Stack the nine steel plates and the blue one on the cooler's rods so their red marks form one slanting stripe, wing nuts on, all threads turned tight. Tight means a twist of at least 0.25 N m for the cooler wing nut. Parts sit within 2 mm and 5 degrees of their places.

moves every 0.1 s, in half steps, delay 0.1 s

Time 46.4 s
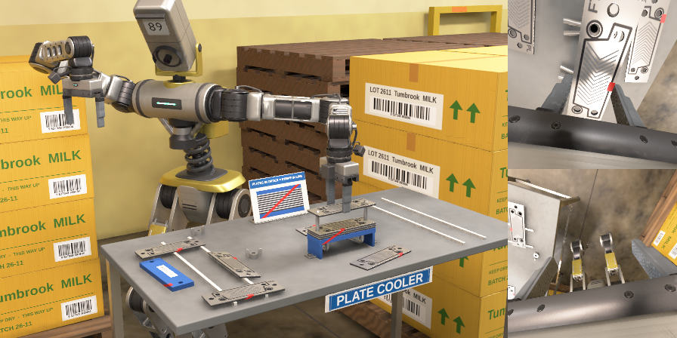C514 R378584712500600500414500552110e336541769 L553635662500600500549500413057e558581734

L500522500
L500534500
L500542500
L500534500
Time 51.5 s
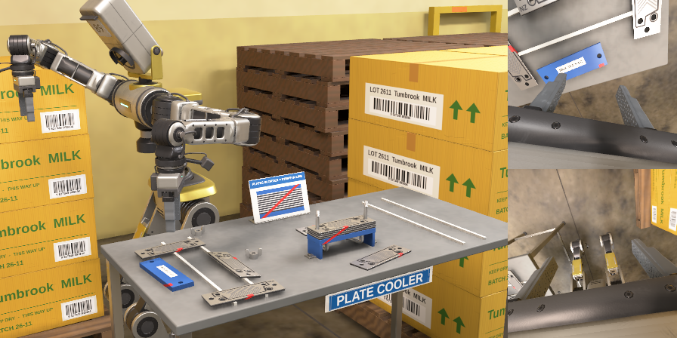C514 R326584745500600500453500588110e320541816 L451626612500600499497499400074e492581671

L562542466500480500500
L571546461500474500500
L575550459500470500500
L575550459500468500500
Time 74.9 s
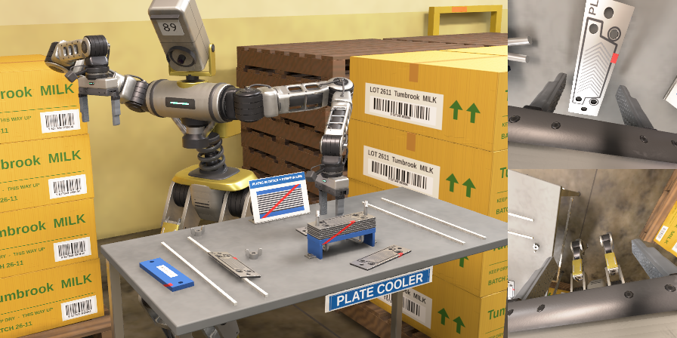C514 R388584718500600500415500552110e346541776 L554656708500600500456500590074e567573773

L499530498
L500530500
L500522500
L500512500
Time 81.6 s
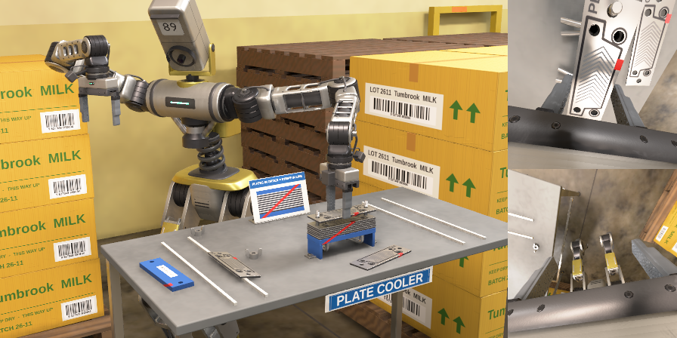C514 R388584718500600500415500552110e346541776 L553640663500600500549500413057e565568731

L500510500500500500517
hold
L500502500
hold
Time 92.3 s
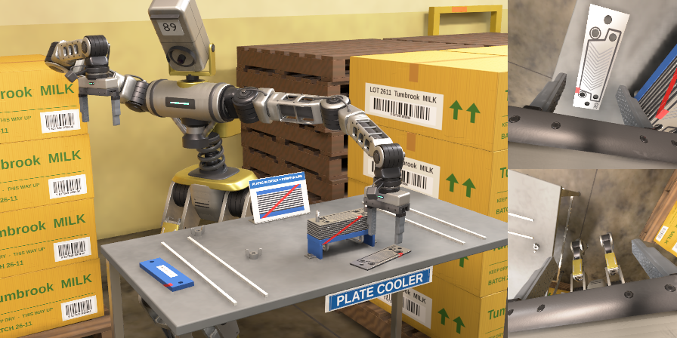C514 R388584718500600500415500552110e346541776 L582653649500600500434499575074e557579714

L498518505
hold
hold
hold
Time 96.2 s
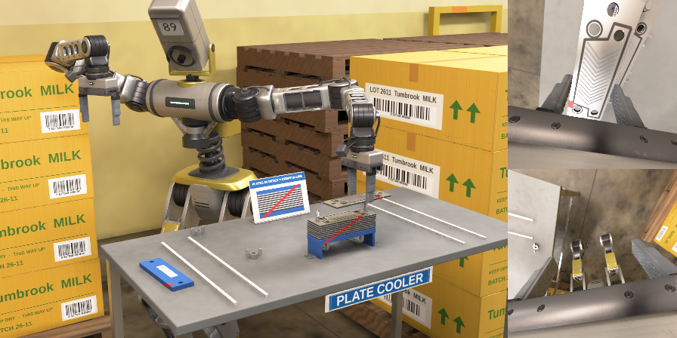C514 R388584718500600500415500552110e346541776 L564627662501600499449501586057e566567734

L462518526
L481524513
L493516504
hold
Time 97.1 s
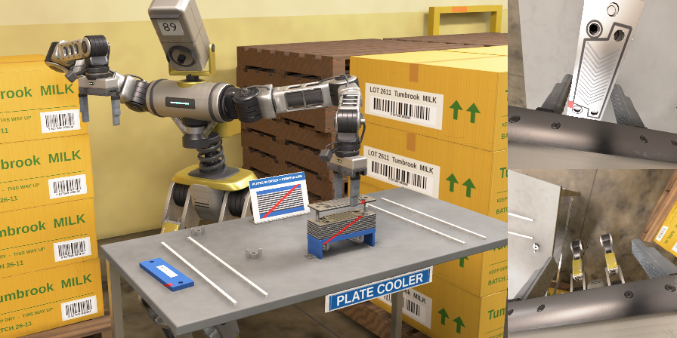C514 R388584718500600500415500552110e346541776 L558632666500600500451500587057e566567737

L500518500
L500520500
L499520498
L500520500
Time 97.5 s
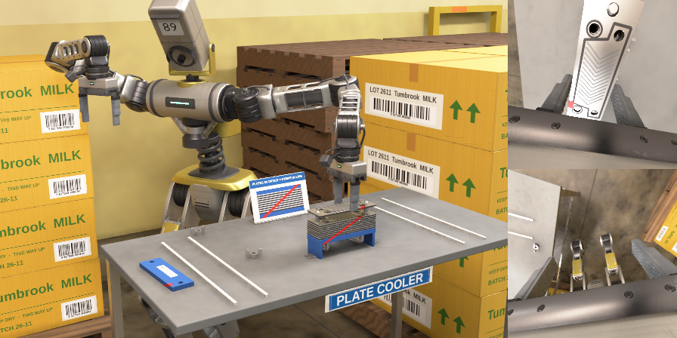C514 R388584718500600500415500552110e346541776 L558636666500600500451500587057e566567736

L500516500
L500512500
L500510500
L500508500500502500517
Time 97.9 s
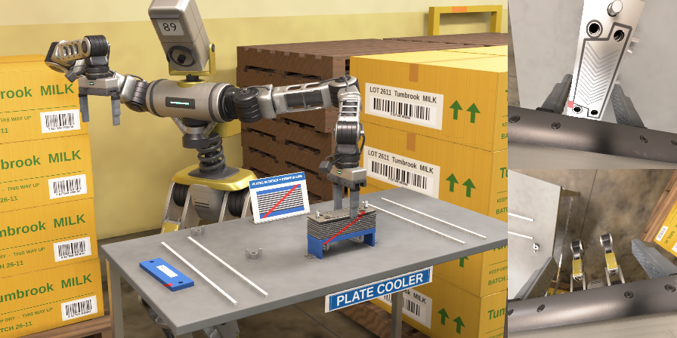C514 R388584718500600500415500552110e346541776 L558639666500600500451500587057e566567735

hold
L500500500500500500500
L500500500
hold
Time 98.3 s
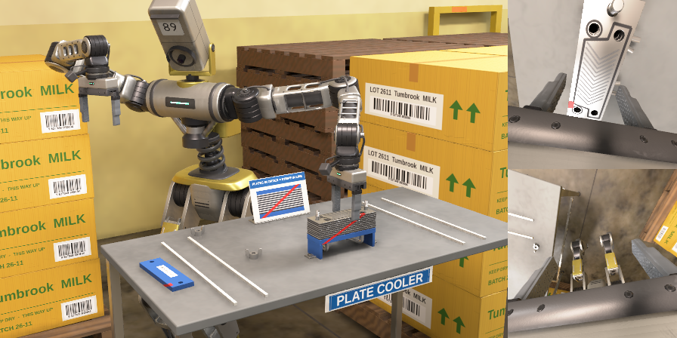C514 R388584718500600500415500552110e346541776 L558640666500600500452500588074e566567735

hold
L500464500
L500424500
L496398499500494500500
L488390496500486500500
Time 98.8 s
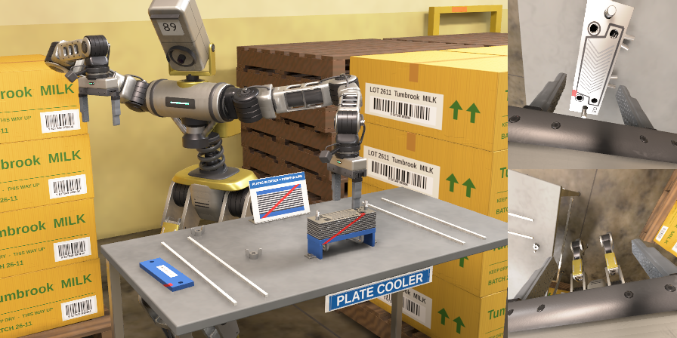C514 R388584718500600500415500552110e346541776 L558626665500600500450500587074e566566737

L461406486502470499500
L429434478502456499500
L405480469500454500500
L393520465500456500500
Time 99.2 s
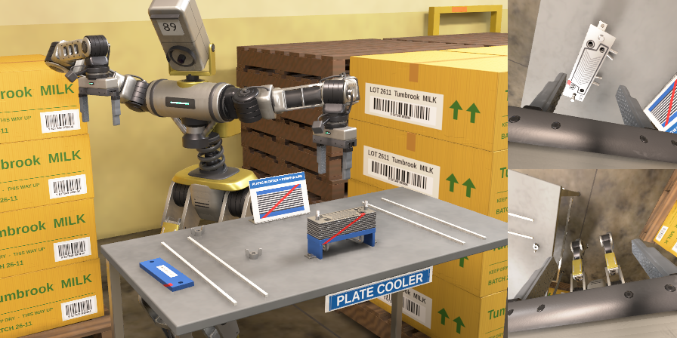C514 R387584718500600500415500552110e346541776 L544611661500600500428500569074e564567730

L388540464500456500500
L389544466500456500500
L391544466501456502500
L391544466501456502500
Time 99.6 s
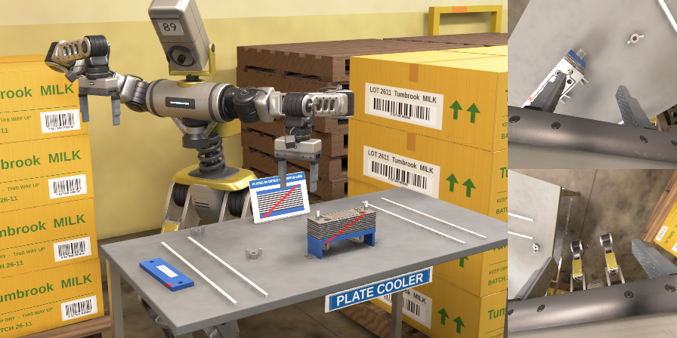C514 R388584718500600500415500552110e346541776 L520620653500600500409500542074e557576714

L393544465500454500500
L391544466498454501500e437546433
L391544466498454501500e430540437
L393544465498454501500
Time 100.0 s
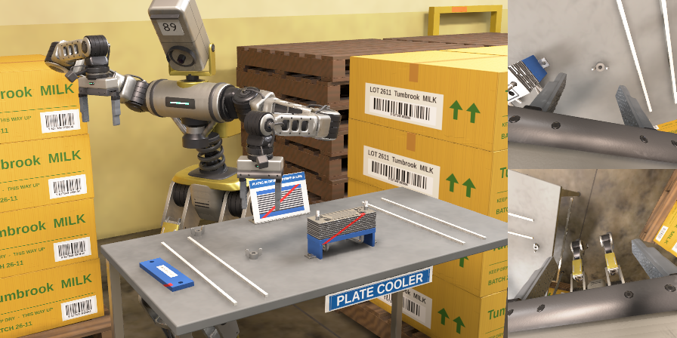C514 R388584718500600500415500552110e346541776 L496630645500600500400500508074e543587698

L393544465500456500500
L391544466500458500500
L391544466498460501500
L393544465498460501500
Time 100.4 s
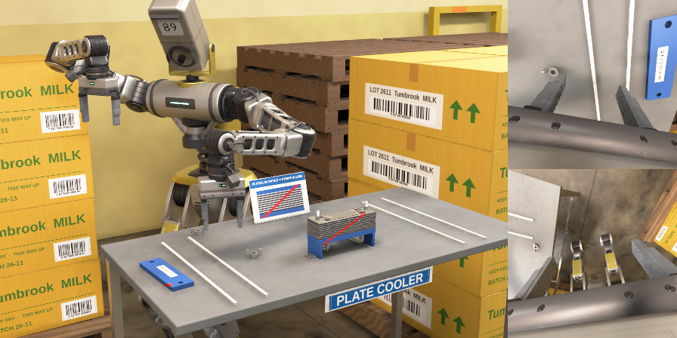C514 R388584718500600500415500552110e346541776 L472640637500600501403500476074e522595687

L393546465498462501500
L395546466498466501500
L407544469498470501500
L421538474498476501500
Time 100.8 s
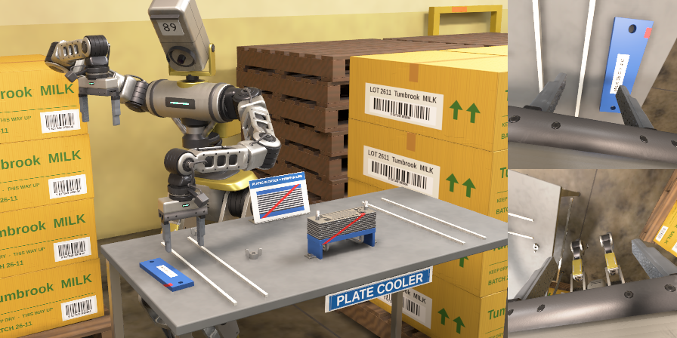C514 R387584718500600500415500552110e346541776 L449650630500600500413500451074e498599683

L445536481498484501500
L468530488498492501500
L487518494
hold
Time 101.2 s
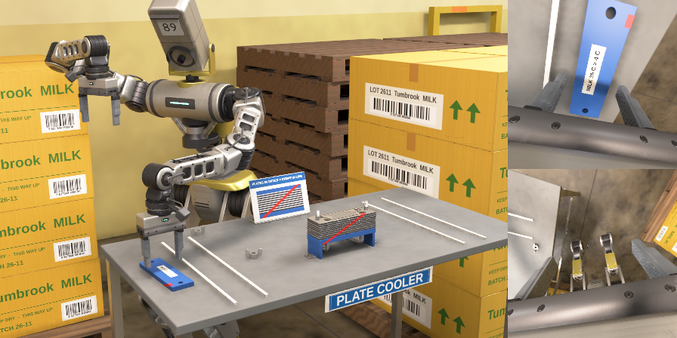C514 R388584718500600500415500552110e346541776 L440656627500600500417500445074e486599683

hold
hold
L502516499
L500530500
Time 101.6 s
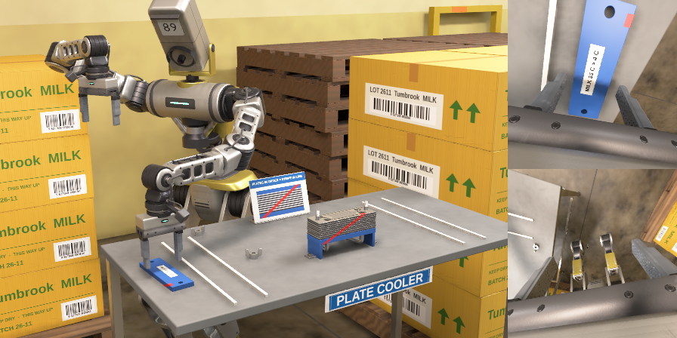C514 R388584718500600500415500552110e346541776 L441658627500600500417500445074e486600684

L500532500
L500524500
L500514500
L500506500
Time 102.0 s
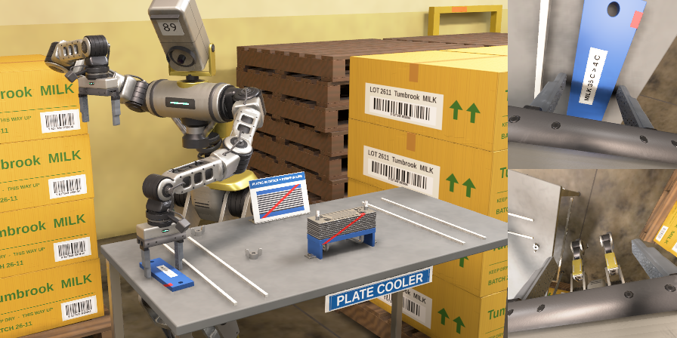C514 R388584718500600500415500552110e346541776 L441663627500600500417500445074e484602684

L500502500
L500502500500500500465
hold
hold
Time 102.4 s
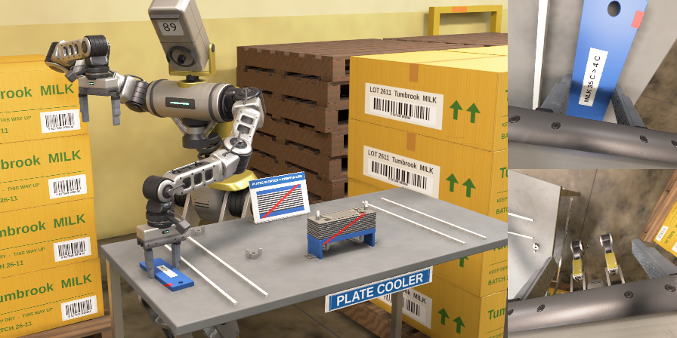C514 R388584718500600500415500552110e346541776 L441663627500600500417500445057e484602685

hold
L500500500
L500494500
L500486500
L500466500
L497448499
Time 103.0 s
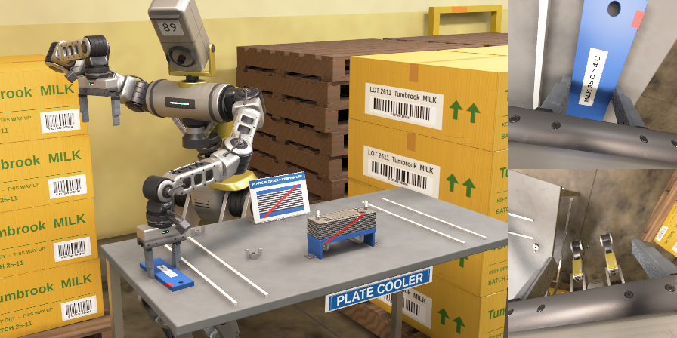C514 R387584718500600500415500552110e346541776 L441663627500600500417501445058e485601684

L497444499
L500448500500500500500e508476493
L499464498e504480494
Le501490497
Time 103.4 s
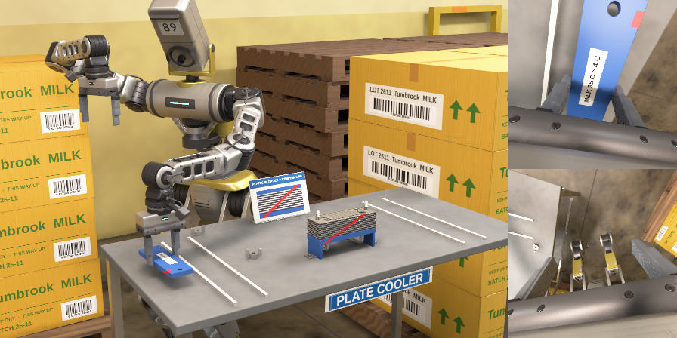C514 R388584718500600500415500552110e346541776 L441652627500600500417500445058e487597683

hold
hold
L515462506498494501500
L536434511498486501500
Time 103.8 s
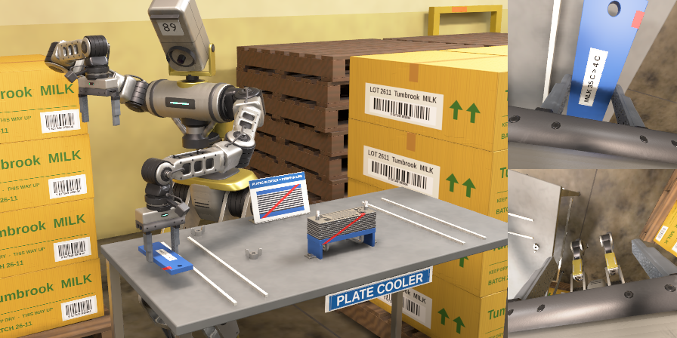C514 R387584718500600500415500552110e346541776 L441652627500600501417500444058e489597683

L570430520500476500500
L597444530500466500500
L611458534499460498500
L614464537499458498500e614492524
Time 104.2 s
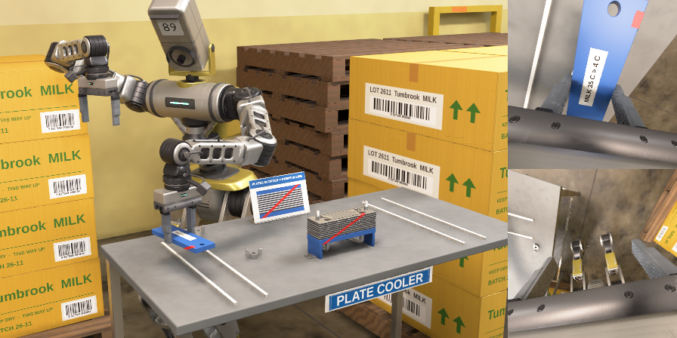C514 R388584718500600500415500552110e346541776 L457639632499600500430499428058e511596684

L616466536500458500500e613486533
L619466537500456500500e607480539
L619468537502454499500e601474548
L616468536502452499500e595464554
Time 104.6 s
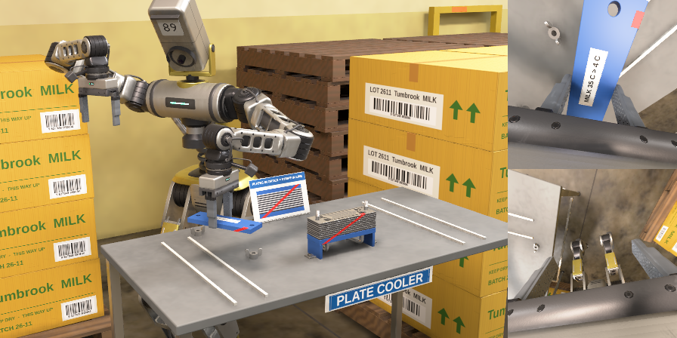C514 R388584718500600500415500552110e346541776 L483633640500600500457499410058e535592693

L616468536499452498500
L616466536499452498500
L616466536499452498500
L618468536499454498500
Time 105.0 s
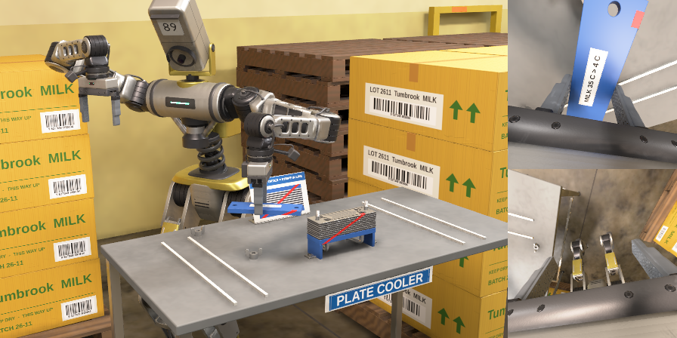C514 R388584718500600500415500552110e346541776 L508627648500600500493500400058e553581708

L616468536500456500500
L616468536502456499500
L616474536501458497500e529444572
L614484535499460498500e523460566
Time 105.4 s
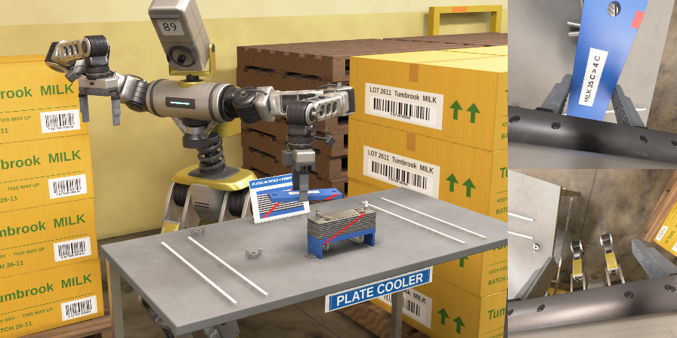C514 R388584718500600500415500552110e346541776 L533622656499600500527500404058e562566725

L595504531499466498500e514468554
L572524524501474497500e507480533
L541534514
L515532506
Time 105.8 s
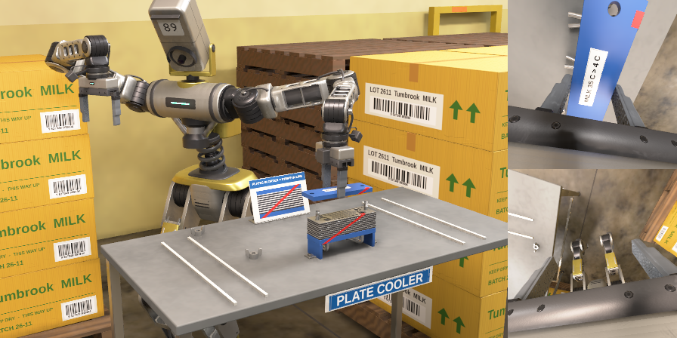C514 R388584718500600500415500552110e346541776 L552626662500600500548500412058e564562733

L503518503499500498500
hold
L498492501
L498492501
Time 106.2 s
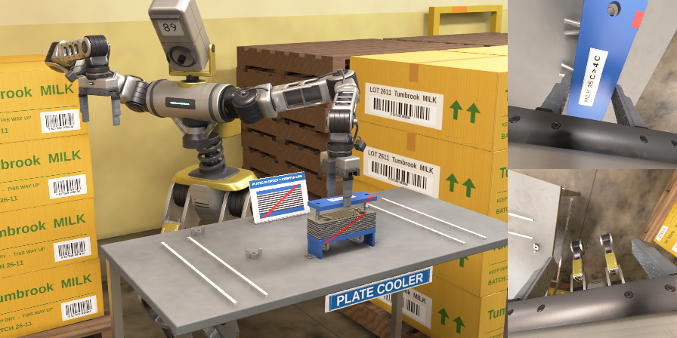C514 R388584718500600500415500552110e346541776 L553630663500600499548499413058e564562733

hold
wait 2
L498492501502500499500
hold
hold
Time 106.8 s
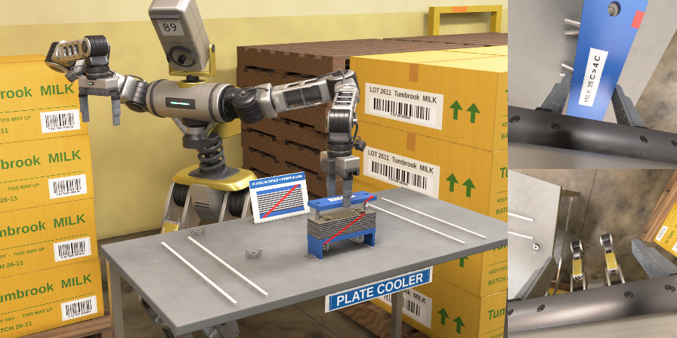C514 R388584718500600500415500552110e346541776 L553630662500600500548500412058e564562733

hold
L499496503
L499502503
L501506502
L500508500
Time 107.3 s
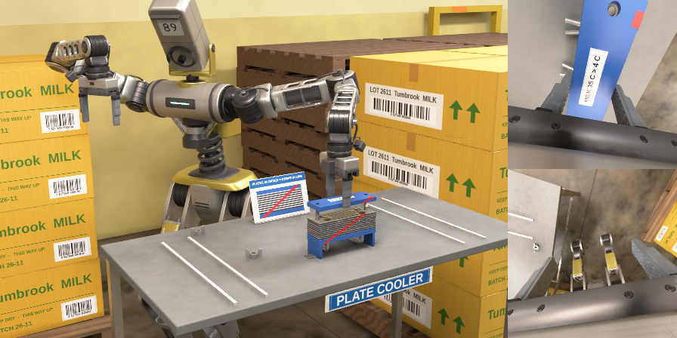C514 R388584718500600500415500552110e346541776 L553631663500600500548500413058e564563733

L498508501
L499508503499500498500
L501504502
L500500500
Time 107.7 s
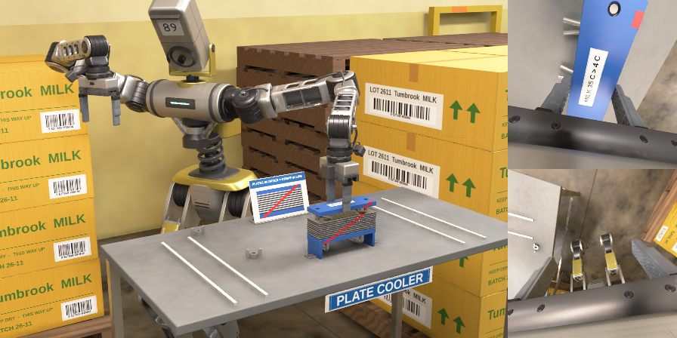C514 R388584718500600500415500552110e346541776 L553635663500600500548500412058e564563732

hold
hold
hold
L501494502
L501496502
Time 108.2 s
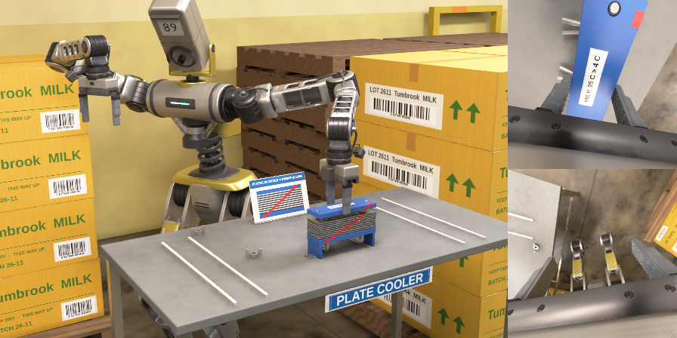C514 R388584718500600500415500552110e346541776 L553635662500600500548500412058e564563732

L501502502
L499508503
L498508501
L500510500500500500516
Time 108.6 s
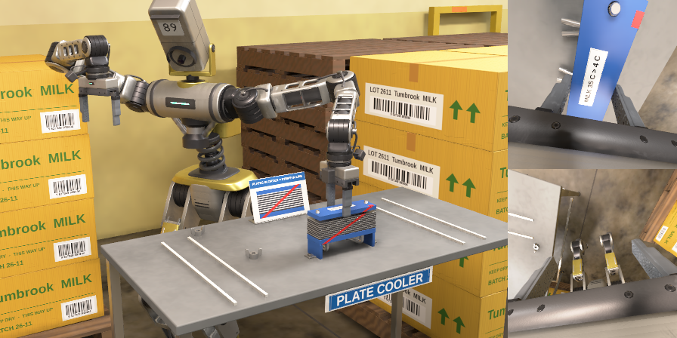C514 R388584718500600500415500552110e346541776 L553638663500600500548500412058e564563731

hold
hold
hold
hold
hold
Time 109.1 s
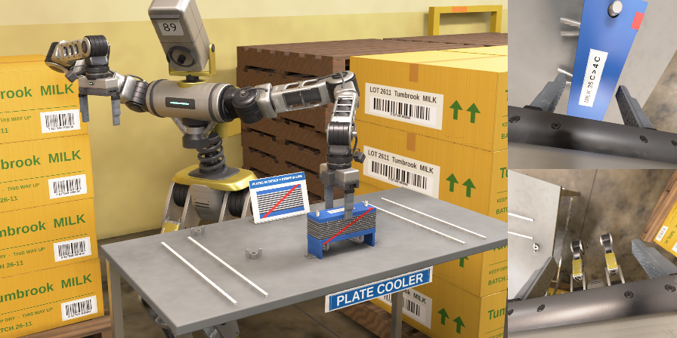C514 R388584718500600500415500552110e346541776 L553639663500600500548500413074e564563731

hold
hold
hold
L500502500
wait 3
L500464500
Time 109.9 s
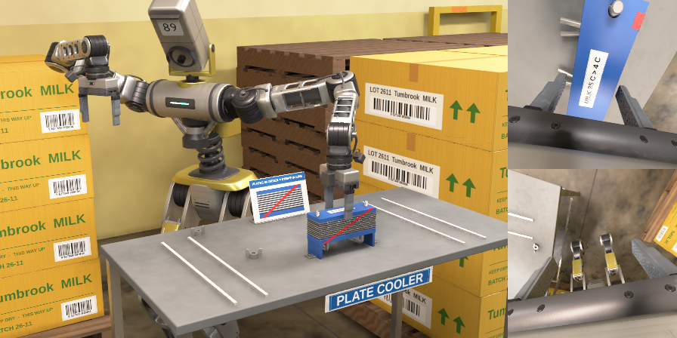C514 R388584718500600500415500552110e346541776 L553639663500600500548500412074e564563731

L500426500
L500400500500502500500
L499390496500506500474
L496390482500512500500
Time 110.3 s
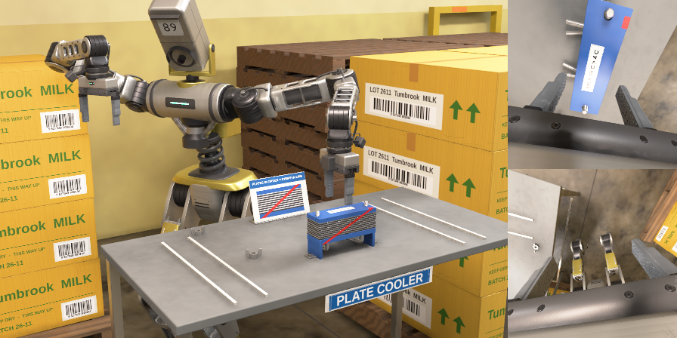C514 R388584718500600500415500552110e346541776 L553622663500600500547500412074e564561734

L492406465500520500500
L484454429500524500500
L476504398500524500500
L466538389502524499500e434620370
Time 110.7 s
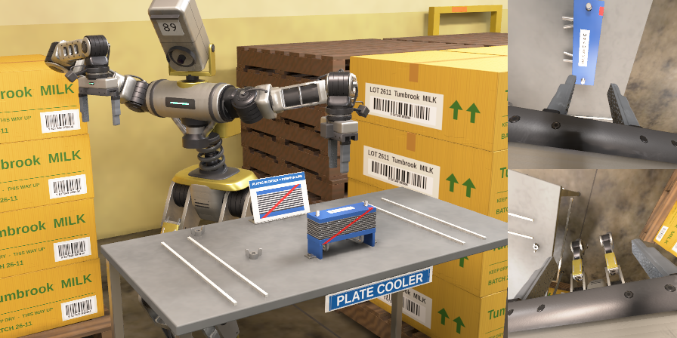C514 R388584719500600500415500552110e346541776 L551606651500600499533499406048e559571718

L454550397502524499500e410606381
L434550413500526500500
L417552431499528498500
L405554463499528498500
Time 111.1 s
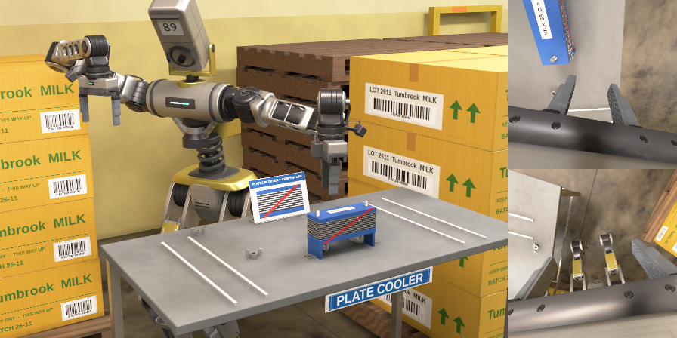C514 R388584718500600500415500552110e346541776 L539616631499600500515500401048e541587697

L399554497499526498500
L400548530500526500500
L404542552498524501500
L409538567498522501500
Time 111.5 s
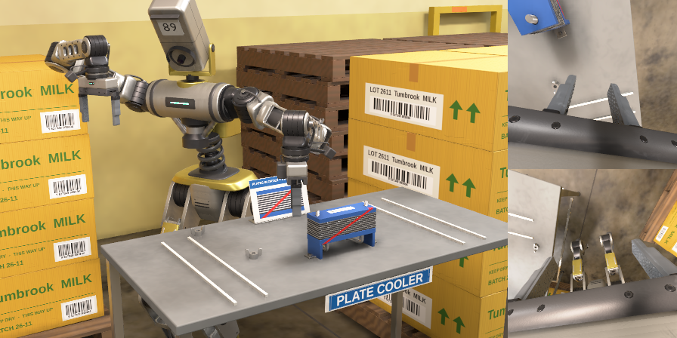C514 R388584718500600500415500552110e346541776 L517627632500600500495500400048e541594698

L416536575501522502500e527504524
L425544577503522501500e522500520
L439558568503518501500
L463574540501512502500
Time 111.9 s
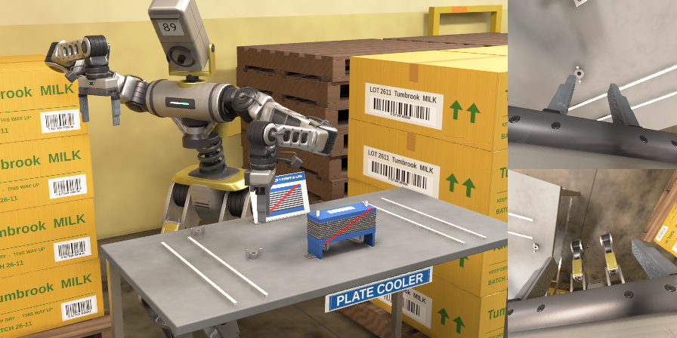C514 R388584718500600500415500552110e346541776 L500637648500600500478500402048e546595703

L486580515
L497566503
L500546500
L500524500
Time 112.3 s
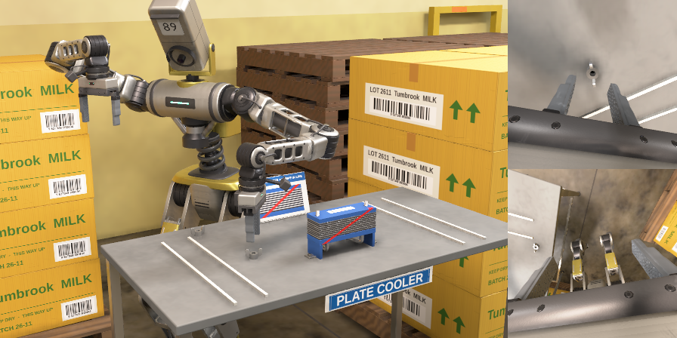C514 R388584718500600500415500552110e346541776 L496652652500600500475500403048e546599704

hold
hold
hold
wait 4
L502518499
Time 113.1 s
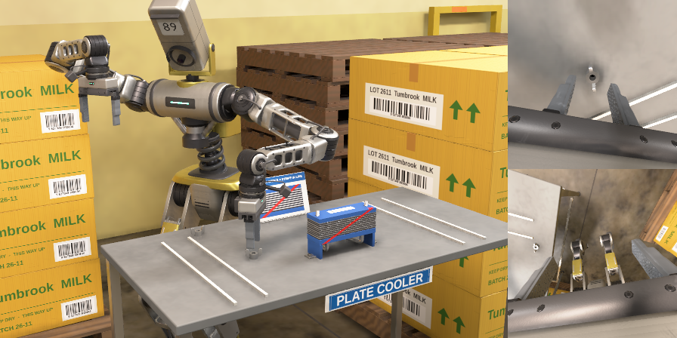C514 R388584718500600500415500552110e346541776 L496654652500600500475500403048e546599704

L502534499
L500538500
L500530500
L500520500
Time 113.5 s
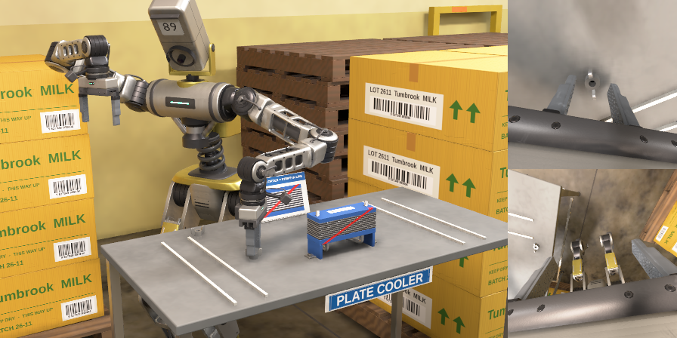C514 R388584718500600500415500552110e346541776 L497660652500600500475500403048e545601705

L500510500
L500504500
hold
L500500500500500500460
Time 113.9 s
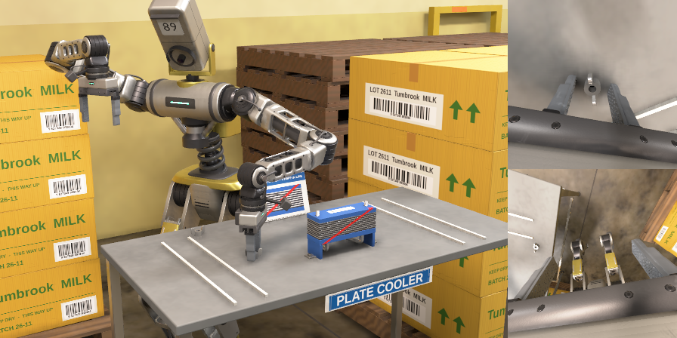C514 R388584718500600500415500552110e346541776 L497662652500600500475500403048e545602705

hold
hold
hold
L500498500
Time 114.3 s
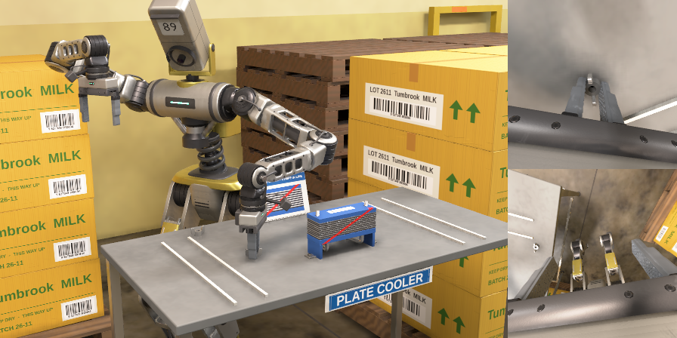C514 R388584718500600500415500552110e346541776 L497662652500600500475500403020e545602705

L500490500
L500480500
L500466500
L500454500
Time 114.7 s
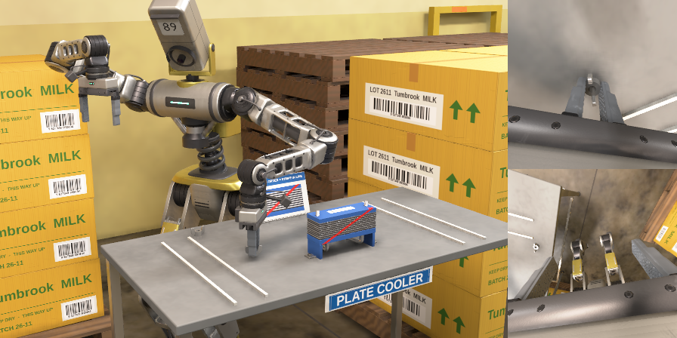C514 R388584718500600500415500552110e346541776 L497658652500600500475500403020e546600705

L500452500
L500460500
L500476500
hold
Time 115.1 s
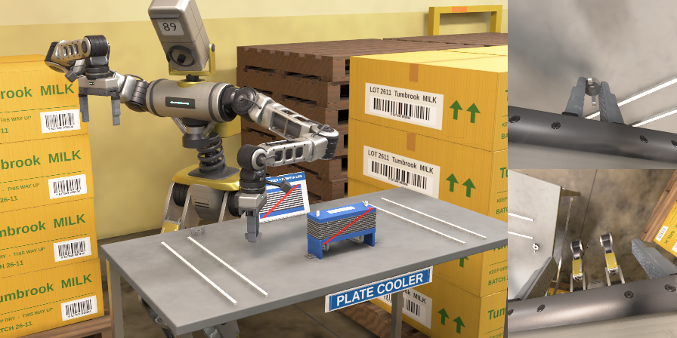C514 R388584718500600500415500552110e346541776 L497650652500600500475500403020e546598704

hold
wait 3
L497502499
hold
hold
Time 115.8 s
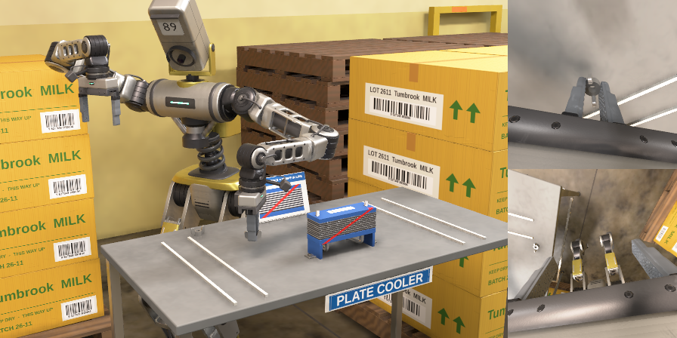C514 R388584718500600500415500552110e346541776 L496650652500600500475500403020e546598704

hold
L526476502500486500500
L554450503500470500500
L574436506500454500500
L585432507500440500500
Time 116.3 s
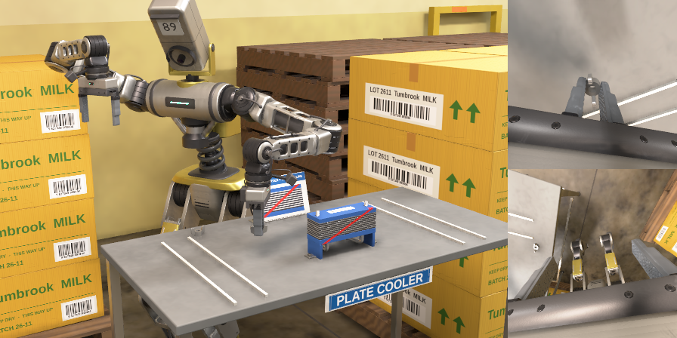C514 R388584718500600500415500552110e346541776 L504643652499600500490500400020e552588708

L589432505500432500500
L586436504502432499500e523396543
L584446505502432499500e514420542
L580456504500434500500
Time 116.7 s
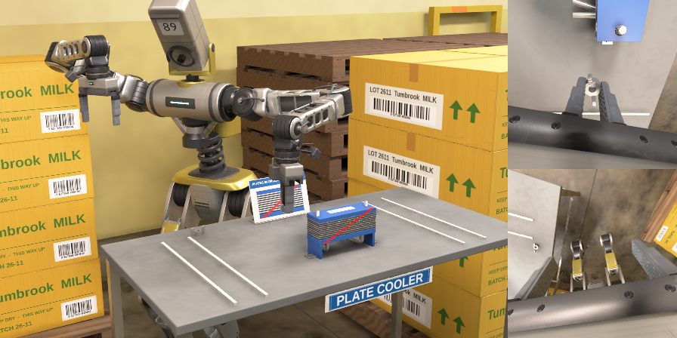C514 R387584718500600500415500552110e346541776 L523629653500600500540500409020e558565717

L572476505499444498500
L559500505499458498500
L535522503500478500500
L515532499500494500500
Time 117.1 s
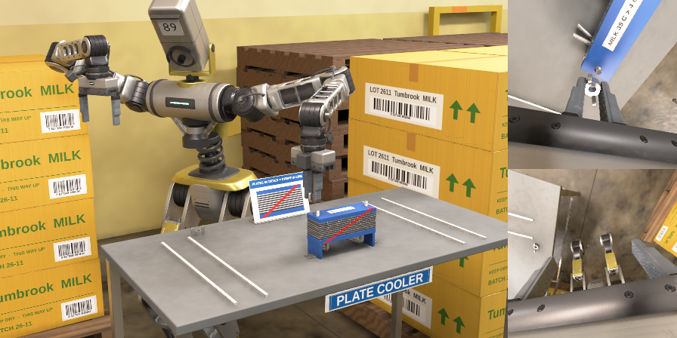C514 R388584718500600500415500552110e346541776 L538625655500600500572500430020e559558722

L504522499
L500508500
hold
hold
